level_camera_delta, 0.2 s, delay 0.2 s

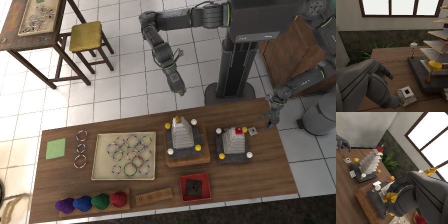R -66 901 520, 0 100 0, 44 0 -90, 18, tips 12 24 104, 19 54 105, 5 55 105, -9 36 47, -18 35 43. L 358 1204 441, -62 77 -18, -29 0 96, 28, tips 12 -11 104, 12 -67 105, 5 -36 62, -9 -34 55, -18 -32 50. Base. Camera 2073, -12 90 41, 99 14 0

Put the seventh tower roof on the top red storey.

R500500500500500500485t501512496i499495498m500494497r500500500l501500500 L498506500500500500501t500500500i500500500m500499500r500500499l501500500 B500500500
